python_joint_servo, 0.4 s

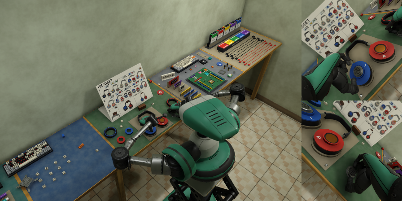R joints 108 77 -119 127 49 -46 53, 465 -233 -4, 1 0 -100, 97 25 1, 21, tips 17 21 106, 17 71 107, 7 44 71, -10 40 63, -21 39 56. L joints 94 42 -91 121 50 -71 72, 474 25 58, 0 -5 -100, -96 27 -1, 28, tips 16 -17 107, 16 -77 108, 6 -43 74, -10 -41 64, -22 -39 58. Torso joints 221. Base. Camera -373 787 1426, 53 -49 -70, -68 -73 0
right.servo_j([1.889, 1.336, -2.069, 2.217, 0.861, -0.809, 0.923])
right.gripper.move(0.021)
right.move_thumb(0.017, 0.021, 0.106)
right.move_index(0.017, 0.071, 0.107)
right.move_middle(0.007, 0.044, 0.071)
right.move_ring(-0.010, 0.040, 0.063)
right.move_little(-0.021, 0.039, 0.056)
left.servo_j([1.635, 0.729, -1.594, 2.116, 0.872, -1.237, 1.249])
left.gripper.move(0.028)
left.move_thumb(0.016, -0.017, 0.107)
left.move_index(0.016, -0.077, 0.108)
left.move_middle(0.006, -0.043, 0.074)
left.move_ring(-0.010, -0.041, 0.064)
left.move_little(-0.022, -0.039, 0.058)
torso.move(0.221)
base.move(0.000, 0.000, 0.000)

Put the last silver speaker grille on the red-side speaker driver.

right.servo_j([1.906, 1.348, -2.054, 2.229, 0.897, -0.832, 0.898])
right.gripper.move(0.006)
right.move_thumb(0.017, 0.026, 0.105)
right.move_index(0.018, 0.065, 0.106)
right.move_middle(0.007, 0.044, 0.067)
right.move_ring(-0.010, 0.040, 0.059)
right.move_little(-0.021, 0.040, 0.054)
left.servo_j([1.636, 0.728, -1.594, 2.117, 0.873, -1.238, 1.249])
left.move_ring(-0.010, -0.040, 0.066)
left.move_little(-0.021, -0.039, 0.059)
